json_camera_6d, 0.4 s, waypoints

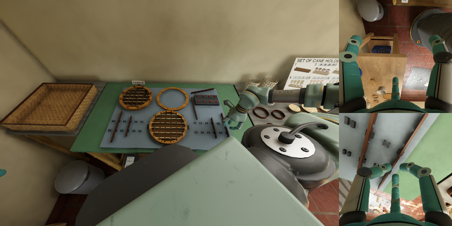R 361 72 686, 0 61 79, 100 2 -1, 22, tips 0 -19 146, 16 10 147, -16 9 147. L -516 189 267, 0 61 80, 86 -40 31, 142, tips 0 82 147, 71 -41 147, -71 -41 147. Base. Head -30 53. Camera 644, 0 -61 -80
{"right": {"position": [0.361, 0.072, 0.686], "rotation": [0.022, -0.795, 0.607, 1.000, 0.018, -0.012], "gripper": 0.022, "thumb": [0.000, -0.019, 0.146], "index": [0.016, 0.010, 0.147], "middle": [-0.016, 0.009, 0.147]}, "left": {"position": [-0.516, 0.189, 0.267], "rotation": [-0.507, -0.686, 0.523, 0.862, -0.403, 0.307], "gripper": 0.142, "thumb": [0.000, 0.082, 0.147], "index": [0.071, -0.041, 0.147], "middle": [-0.071, -0.041, 0.147]}, "base": [0.000, 0.000, 0.000], "head": [-0.531, 0.919]}

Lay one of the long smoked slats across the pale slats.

{"right": {"position": [0.361, 0.083, 0.700], "rotation": [0.025, -0.794, 0.607, 1.000, 0.023, -0.012], "gripper": 0.021, "thumb": [0.000, -0.019, 0.146], "index": [0.016, 0.009, 0.147], "middle": [-0.015, 0.008, 0.146]}, "left": {"position": [-0.516, 0.189, 0.267], "rotation": [-0.506, -0.686, 0.522, 0.862, -0.403, 0.306], "gripper": 0.142, "thumb": [0.000, 0.082, 0.147], "index": [0.071, -0.041, 0.147], "middle": [-0.071, -0.041, 0.147]}, "base": [0.000, 0.000, 0.001], "head": [-0.530, 0.919]}
